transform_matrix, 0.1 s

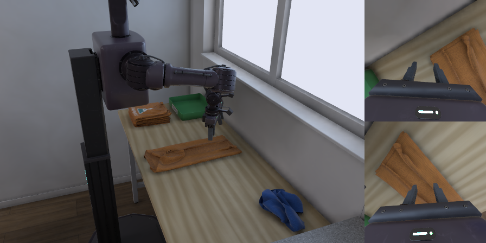R 453 -46 114, 0 0 -100, -60 -80 0, 43. L 587 110 104, 26 -4 -96, -57 -81 -12, 44. Base. Camera -168 -1279 892, 31 83 -45, 93 -36 -1
right matrix: 0.799 -0.602 0.002 0.453 -0.602 -0.799 0.001 -0.046 0.001 -0.002 -1.000 0.114; gripper: 0.043
left matrix: 0.778 -0.571 0.261 0.587 -0.582 -0.812 -0.042 0.110 0.236 -0.119 -0.964 0.104; gripper: 0.044
base: 0.000 0.000 0.000

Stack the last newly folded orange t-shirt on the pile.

right matrix: 0.716 -0.698 0.000 0.476 -0.698 -0.716 0.001 -0.056 0.000 -0.001 -1.000 0.111
left matrix: 0.700 -0.677 0.229 0.585 -0.690 -0.723 -0.026 0.100 0.183 -0.140 -0.973 0.099
